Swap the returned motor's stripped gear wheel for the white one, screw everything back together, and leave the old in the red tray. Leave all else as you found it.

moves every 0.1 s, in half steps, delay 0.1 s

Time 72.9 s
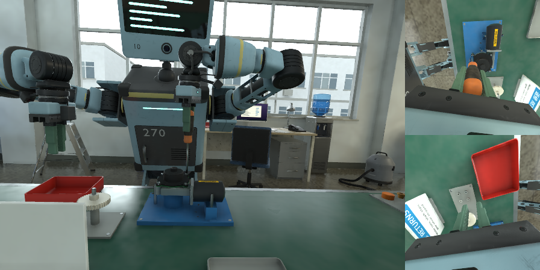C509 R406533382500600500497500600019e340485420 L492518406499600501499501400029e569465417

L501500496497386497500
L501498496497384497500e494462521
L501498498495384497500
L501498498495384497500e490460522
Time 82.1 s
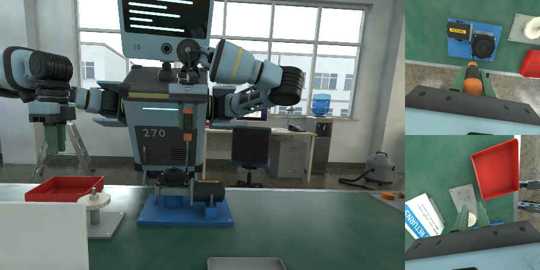C509 R406533382500600500497500600019e340485420 L491517405500600500401500517029e566482409

L499504502502588501500
L500510500502548501500e504502501
L500508500500520500500
hold
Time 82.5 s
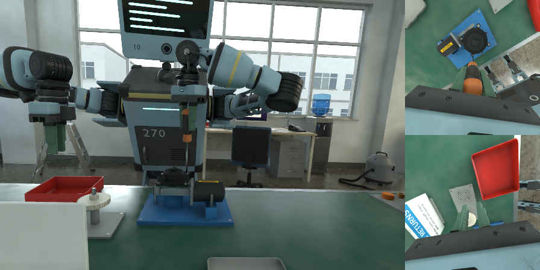C509 R406533382500600500497500600019e340485420 L491518405500600500431500572029e565486407

hold
hold
L501502498499450502500e512466516
L502502499498402501500
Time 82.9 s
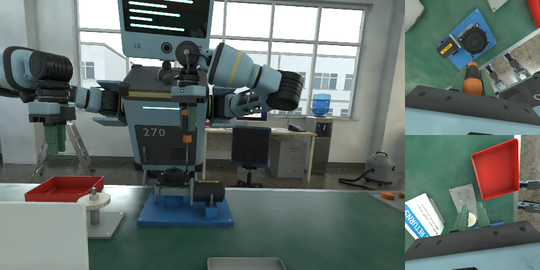C509 R406533382500600500497500600019e340485420 L491518405500600500430500571029e566482409

L502500499498384499500e512462518
L501500496498384499500
L503500497498384499500e507470514
L503500497496384499500
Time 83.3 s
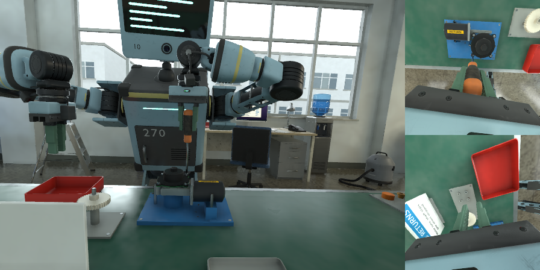C509 R406533382500600500497500600019e340485420 L492518405500600501400500504029e567477411

L502500499496384499500e506468516
L503500497496384499500
L503500497497390497500
L502500499497396497500
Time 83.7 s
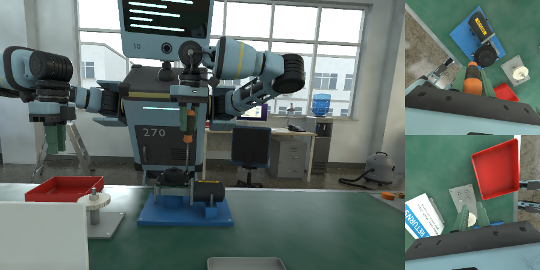C509 R406533382500600500497500600019e340485420 L492518406499600501441500419029e569470415

L502500499497394497500
L502500499497388497500
L502500499497386497500e497464518
L502500499497384497500
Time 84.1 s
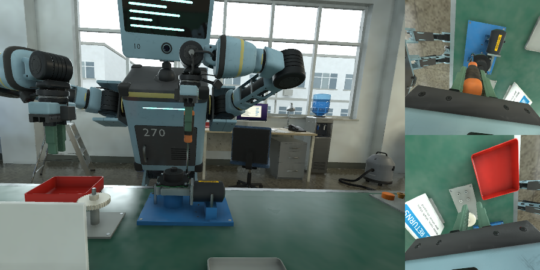C509 R406533382500600500497500600019e340485420 L492518406499600501507501400029e569467417

L502500501497382497500e493464519
L502500501497384495500
L501498498497384495500e489460520
L501498498499384498500
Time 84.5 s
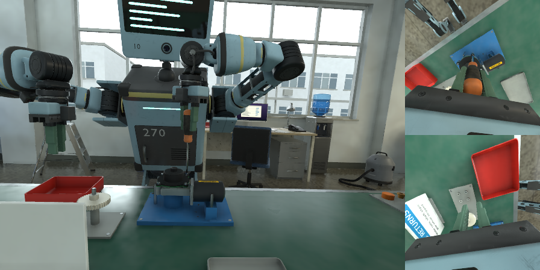C509 R406533382500600500497500600019e340485420 L492518406499600501581502442029e569460421

L501498498499384498500e486458523
L501498498499384498500
L498498499499384498500e483458526
L498498499499386498500
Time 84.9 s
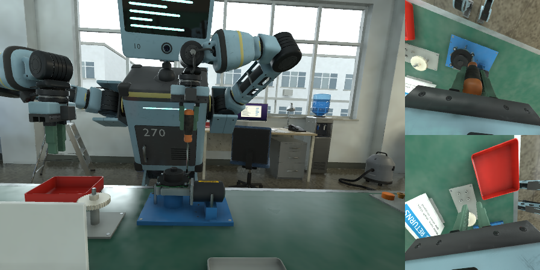C509 R406533382500600500497500600019e340485420 L492518406499600501594501535029e565450427

L500494500499444498500e497494503
L502488501498524499500
L502490499500580500500
L502496501500606500500
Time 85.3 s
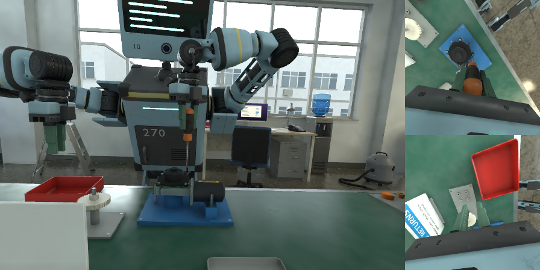C509 R406533382500600500497500600019e340485420 L492517406500600499581500559029e565450427

L502500501501616498500e511536476
L502500501501618498500
L502500501502618501500e507534481
L502502499502618501500
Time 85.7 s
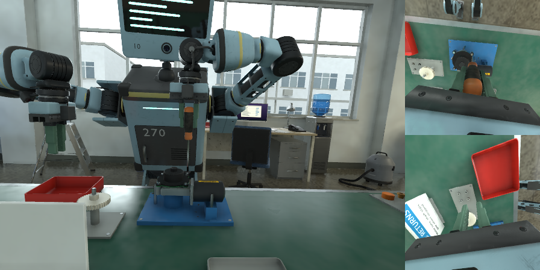C509 R406533382500600500497500600019e340485420 L492516406500600499598500479029e568458421

L501500498500616500500e503532482
L501500498500616500500
L500502500501618498500e500528484
L501502498500618500500
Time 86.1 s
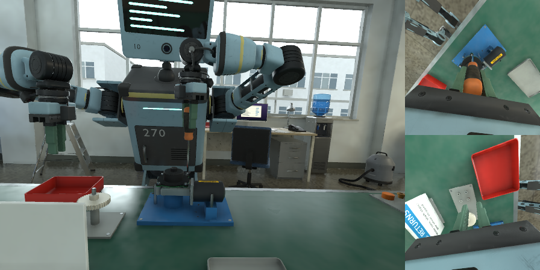C509 R406533382500600500497500600019e340485420 L492516406500600500536500407029e569467417

L499500498500618500500
L499500498500616500500e496528484
L498500499500618500500
L498500499500618500500e495528486
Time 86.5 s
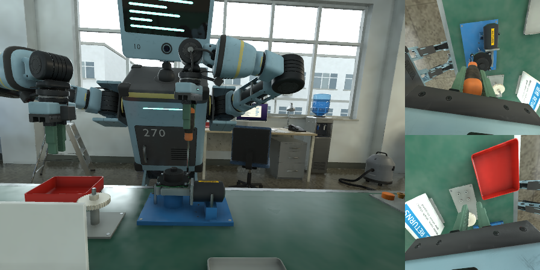C509 R406533382500600500497500600019e340485420 L492516405500600500460500408029e568472414

L498502499500618500500
L498500499500616500500e493524488
L498500501502618501500
L498500501502618501500
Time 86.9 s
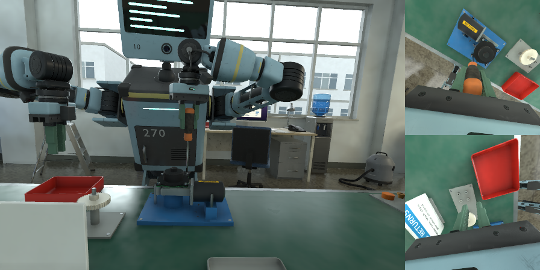C509 R406533382500600500497500600019e340485420 L492516405500600499404500473029e567478411

L498502499500618500500e487530486
L498502501500616500500e489524489
L499504502500588500500e495514495
L499508502500548500500e500502500
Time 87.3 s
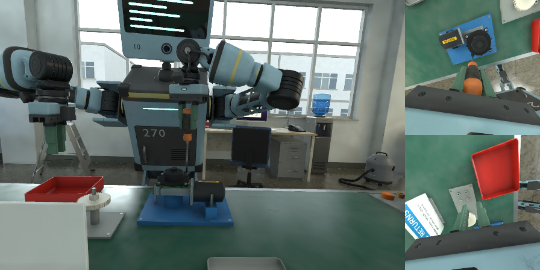C509 R406533382500600500497500600019e340485420 L491517405500600500418500557029e565485408

L500508500500520500500e503496503
hold
hold
hold
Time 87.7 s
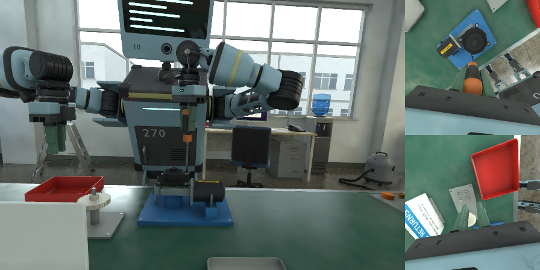C509 R406533382500600500497500600019e340485420 L491518406500600500433500574029e565485408

L501504498500454500500e513468514
L502504499498408499500
L502502499498390499500e510462517
L503502497498390499500
